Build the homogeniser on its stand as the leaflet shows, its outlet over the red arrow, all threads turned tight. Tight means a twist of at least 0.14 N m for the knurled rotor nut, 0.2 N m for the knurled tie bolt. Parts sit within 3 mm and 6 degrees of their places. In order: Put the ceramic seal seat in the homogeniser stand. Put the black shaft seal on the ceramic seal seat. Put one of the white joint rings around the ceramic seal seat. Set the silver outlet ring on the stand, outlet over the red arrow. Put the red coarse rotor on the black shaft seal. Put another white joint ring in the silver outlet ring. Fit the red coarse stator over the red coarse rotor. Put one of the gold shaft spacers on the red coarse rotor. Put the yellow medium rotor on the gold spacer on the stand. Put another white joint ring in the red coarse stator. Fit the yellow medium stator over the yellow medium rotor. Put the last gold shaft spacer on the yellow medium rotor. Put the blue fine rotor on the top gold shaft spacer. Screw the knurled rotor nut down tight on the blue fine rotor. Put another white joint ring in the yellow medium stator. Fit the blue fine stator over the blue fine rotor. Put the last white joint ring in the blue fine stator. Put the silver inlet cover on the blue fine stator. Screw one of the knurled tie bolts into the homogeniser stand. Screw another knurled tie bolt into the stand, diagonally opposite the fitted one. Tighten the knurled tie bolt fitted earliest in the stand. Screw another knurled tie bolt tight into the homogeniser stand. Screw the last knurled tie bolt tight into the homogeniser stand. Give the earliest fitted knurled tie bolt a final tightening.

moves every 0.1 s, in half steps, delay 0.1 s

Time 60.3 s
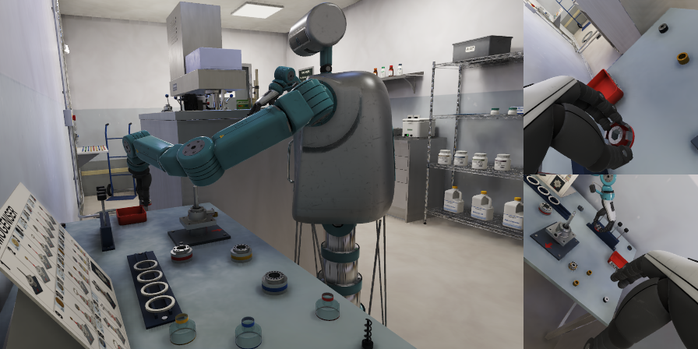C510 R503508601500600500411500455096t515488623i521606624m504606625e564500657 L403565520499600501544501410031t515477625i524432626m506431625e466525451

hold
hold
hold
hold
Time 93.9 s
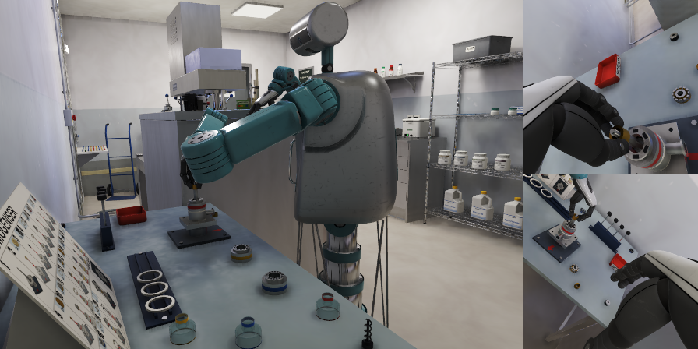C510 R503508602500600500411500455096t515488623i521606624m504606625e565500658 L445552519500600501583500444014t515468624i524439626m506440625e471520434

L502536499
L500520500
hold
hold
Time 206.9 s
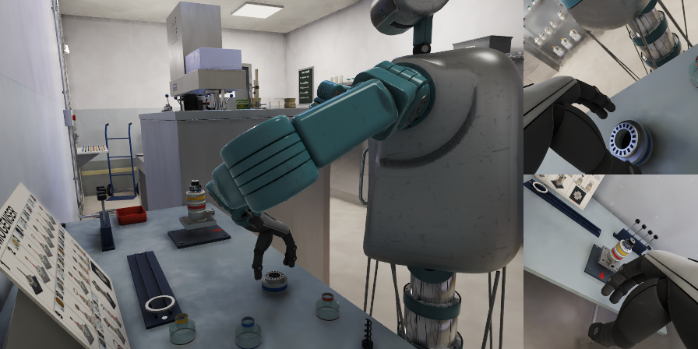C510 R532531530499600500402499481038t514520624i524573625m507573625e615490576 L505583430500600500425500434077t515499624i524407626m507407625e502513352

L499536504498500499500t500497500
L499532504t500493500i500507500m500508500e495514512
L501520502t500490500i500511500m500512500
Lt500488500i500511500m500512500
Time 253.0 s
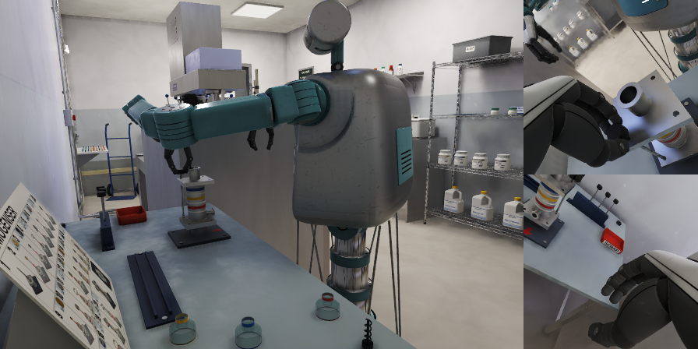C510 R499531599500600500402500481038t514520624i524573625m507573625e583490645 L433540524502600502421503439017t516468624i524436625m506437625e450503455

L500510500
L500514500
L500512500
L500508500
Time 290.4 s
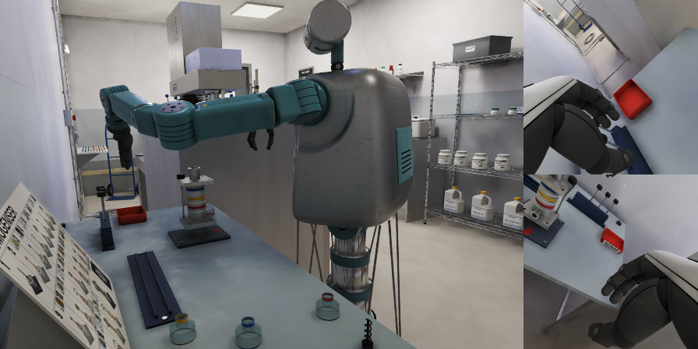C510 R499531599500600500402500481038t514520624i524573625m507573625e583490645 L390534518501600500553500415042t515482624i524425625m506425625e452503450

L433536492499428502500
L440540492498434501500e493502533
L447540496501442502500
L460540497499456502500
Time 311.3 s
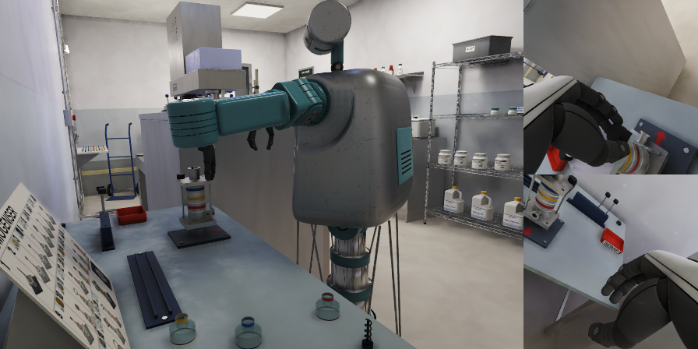C510 R499531599499600500402499481038t514520624i524573625m507573625e583490645 L458543515500600499513499401019t514470625i524436626m506435626e467500421

L500500500502552499500t503482494i498508497m500508496
L498500499500592500500t505473489i498512495m499512494e487504514
L498500501500604500500t503476491i498512496m499511495
L501498502500610500500t503476491i498513496m499511495
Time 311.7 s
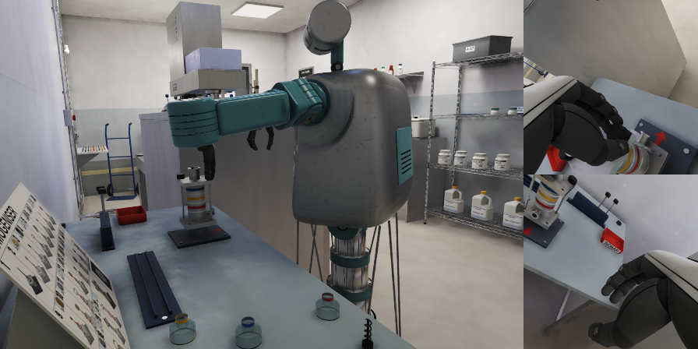C510 R499531599500600500402500481038t514520624i524573625m507573625e583490645 L457543515500600499495499400017t515468624i524436626m506437625e466501421

L501498502500618500500t502475490i497514495m500512495
L501498502500624500500t501483494i499509497m500508497
L502498501500626500500t500496499i500502499m500502499
L502498501500596500500t500501500i500499500m500499500
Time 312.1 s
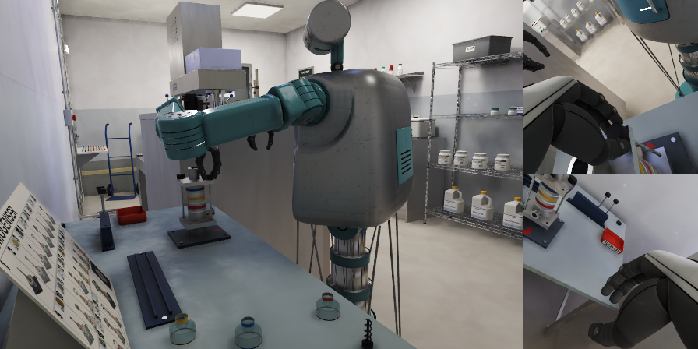C510 R499531599500600500402500481038t514520624i524573625m507573625e583490645 L457543516500600500423500436016t516468624i524436625m506437625e458508437

L502498499498506501500t500501500i500498500m500498500e496496507
L502500499498422501500t500501499i500497500m500497500e524480431
L501500496498382501500t500501499i500497500m500497500
L501500498500378500500i500498500m500499500
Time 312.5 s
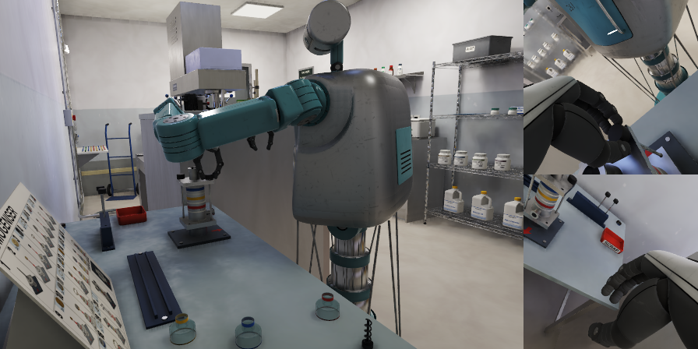C510 R499531599500600500402500481038t514520624i524573625m507573625e583490645 L457543516500600500415500447022t515472625i524434625m506435625e456509440

L500500500501382502500
L500500500501388502500t499499500i500503500m501502500
L502498499502394499500t499497500i500505500m501504500
L502500499502398499500i500505500m501504500
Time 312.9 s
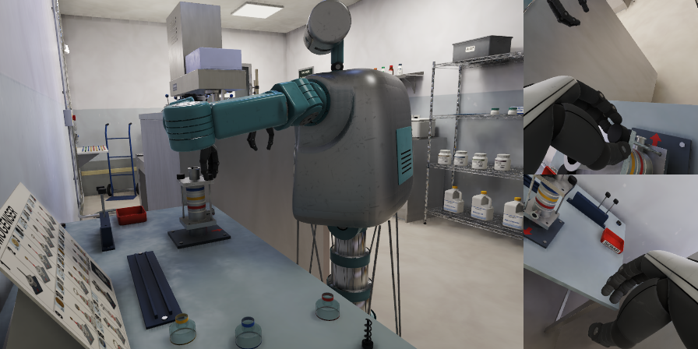C510 R499531599499600500402499481038t514520624i524573625m507573625e583490645 L457543515500600499493499400022t516472624i524434625m506435625e466500421

L501498502502436501500t500500501i500506500m500499500
L500500500502510501500t501492498i499504499m499505498
L499500498500572500500t502480494i498508497m499510496
L498500499500600500500t503477492i498509496m499512495
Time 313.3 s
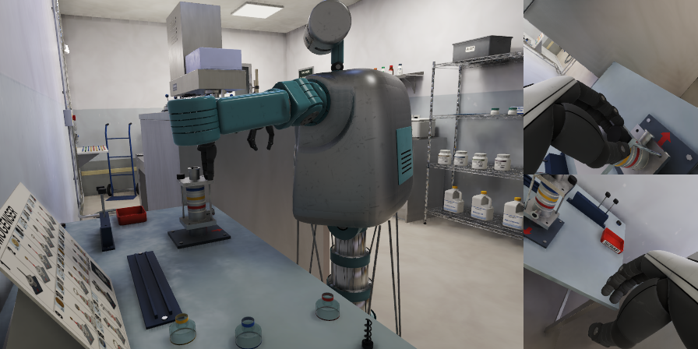C510 R499531599500600500402499482038t514520624i524573625m507573625e583490645 L458543515500600500515500401018t516470624i524437626m506436625e467500421

L498500501500606500500t502477491i498512495m500512495
L499500502500612500500t502475490i498514495m500513494e458532564
L499498502500620500500
L499498502500624500500t500488496i498506498m499506498
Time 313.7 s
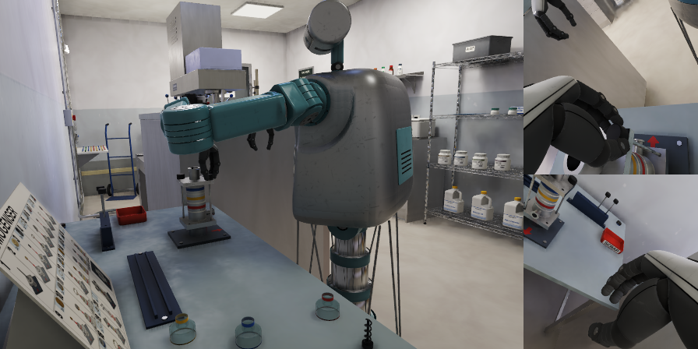C510 R499531599500600500402500481038t514520624i524573625m507573625e583490645 L457543515499600500442500419016t517468624i525438625m507437625e459506433

L501498502500624500500t500501500i499500500m499500500
L501498502498564501500i500499500m500499500
L501498502498468501500t500501500i500498500m500498500
L501500498498400501500t499500500m500498500
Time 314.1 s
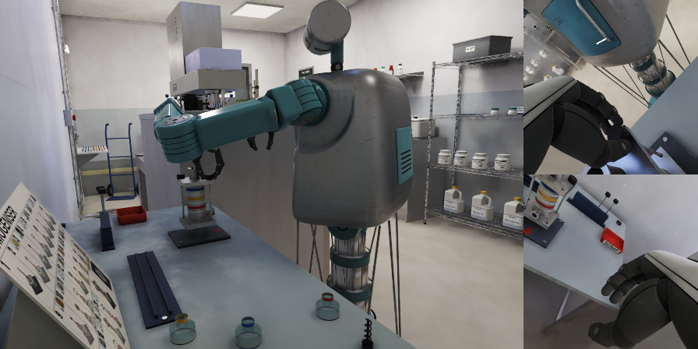C510 R499531599500600500402500481038t514520624i524573625m507573625e583490645 L457543516500600500406500465020t518471624i525436625m506436625e455510443

L501500496500378500500e545464396
L502500499500380500500
L501500502500386500500
L500500500502392499500t498496500m501504500
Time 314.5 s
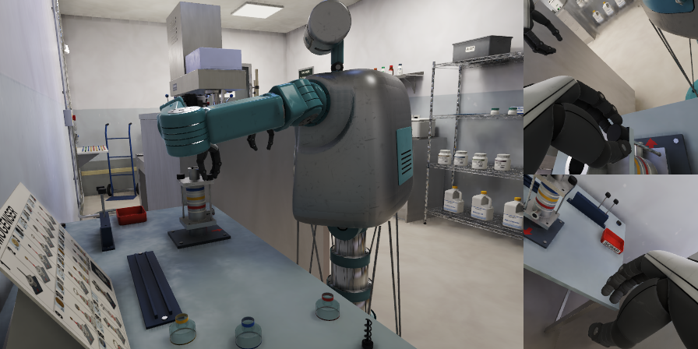C510 R499531599499600500402499481038t514520624i524573625m507573625e583490645 L457543515499600499454499411022t517471624i524435625m506434625e462504428

L502500499502398499500t498500500
L502498501502404501500m500504500
L502498501502458501500t501492498i499503499m500503498
L500500500502532499500t503480494i498509498m499508496
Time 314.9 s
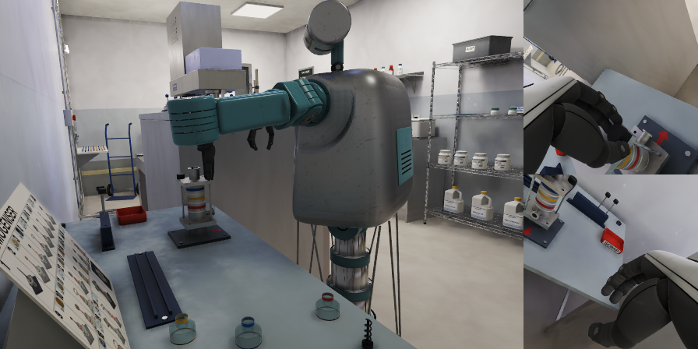C510 R499531599500600500402499482038t514520624i524573625m507573625e583490645 L458543516500600500530500405021t515472624i524435625m506436626e467499420

L498500499500582500500t504472489i498512496m499512494
L498500501500600500500t502478492i499510497m499511496
L499498502500602500500t501475490i498513496m500513495
L501498502502574499500t501473488i498514495m500513494
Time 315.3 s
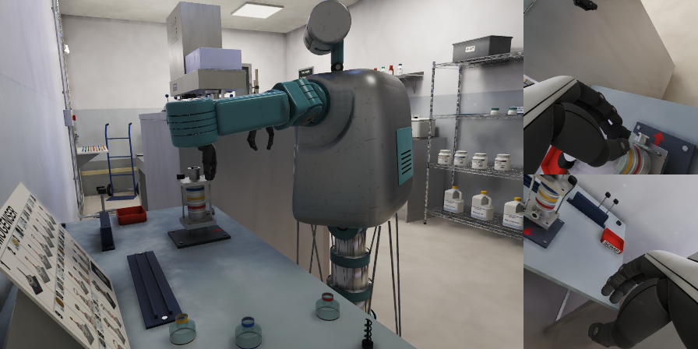C510 R499531599500600500402500481038t514520624i524573625m507573625e583490645 L457543515500600500475500403016t517468624i524436625m505437625e464503425

L501498502500534500500m500513494
L502498501t501472488
hold
hold
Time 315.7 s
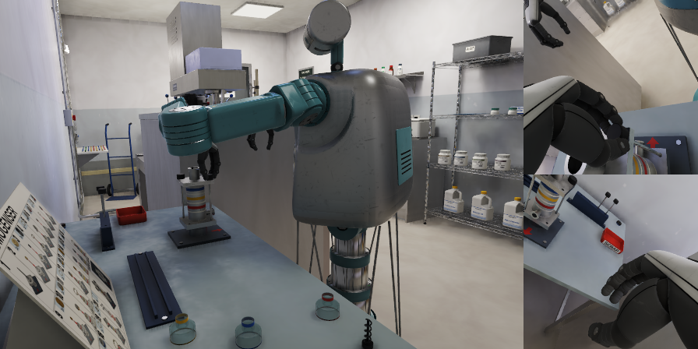C510 R499531599500600500402500481038t514520624i524573625m507573625e583490645 L457543515500600500452500412016t516468624i524437625m506437625e462505428

L501498502500548500500e479510537
L501498502500598500500t501478492i498510497m500510496
L501498502499624498500t500493498i499503499m500504499
L501498502498610501500t500501500i500499500m500499500
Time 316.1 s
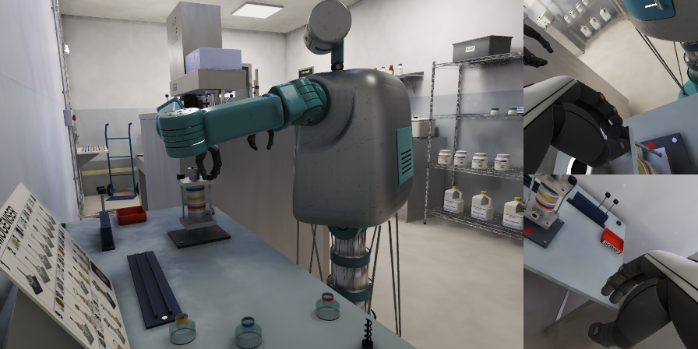C510 R499531599500600500402500481038t514520624i524573625m507573625e583490644 L457543516500600501419500441016t516468624i524436625m506437625e456509441

L502498501498526501500t500501500i500499500m500499500
L502500499498434501500t499501500i500499500m500498500e519484443
L501502496498386501500t499500500i500498500m500498500
L501500496500378500500
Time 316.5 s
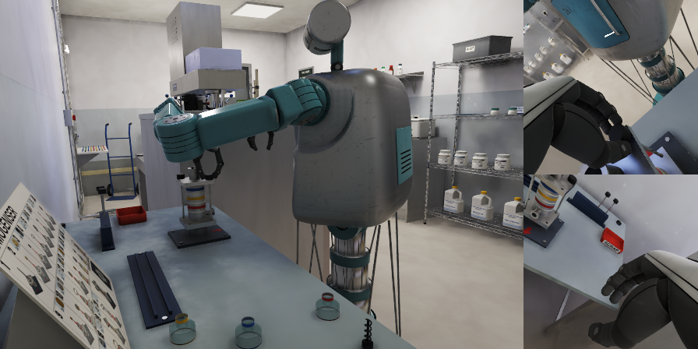C510 R499531599500600500402500481038t514520624i524573625m507573625e583490645 L457543516500600500419500441021t516472624i524435625m506435625e458507436

L502500499501380502500i500499500
L502500499501386502500t499499500m501501500
L502500499502394499500t499495500i500503500m501505500
L502498499504400499500t499500500
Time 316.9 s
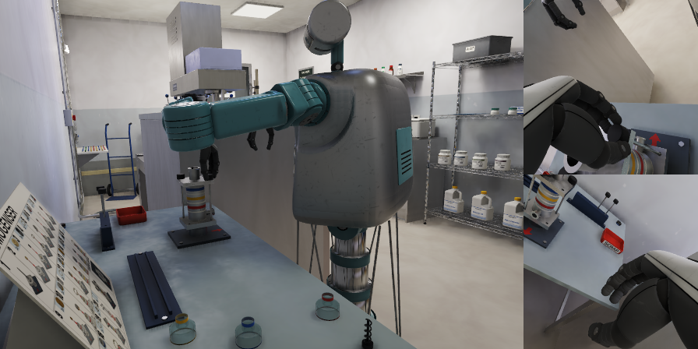C510 R499531599499600500402499481038t514520624i524573625m507573625e583490645 L457543515499600498480498402022t516472624i524433625m506435625e465502424

L501498502504420501500i500504501m500499500
L501500502502488501500t501497499i500499500m500502499
L500500500500556500500t502484496i499504499m499507497
L498500499500592500500t503474491i498509496m499513495
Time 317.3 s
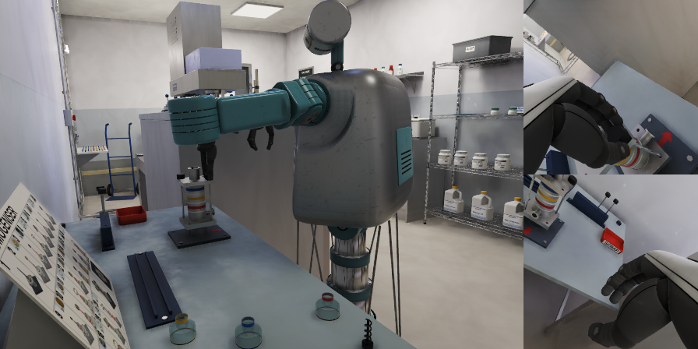C510 R499531599499600500402499481038t514520624i524573625m507573625e583490645 L458543516500600500520500402020t515471624i524436625m507436626e467499420

L498500501500602500500t503470488i498513495m499515493
L499500502500610500500t502470487i498514495m499516493e459528562
L499498502500618500500t502471488
L501498502500622500500t501481493i499509497m500510496
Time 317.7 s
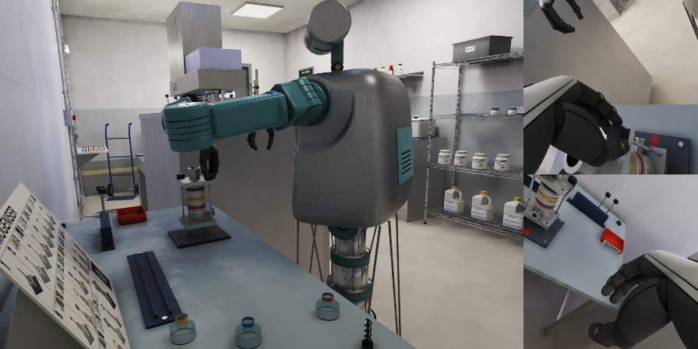C510 R499531599499600500402500481038t514520624i524573625m507573625e583490645 L457543515500600500458500409016t516468624i523436625m506437625e463503427

L501498502500624500500t500496499i500502500m501502500
L501498502498596501500t500501500i500499500m501499500
L502498501498508501500t500501500i500498500m500498500
L502500499498422501500t499501500m500498500
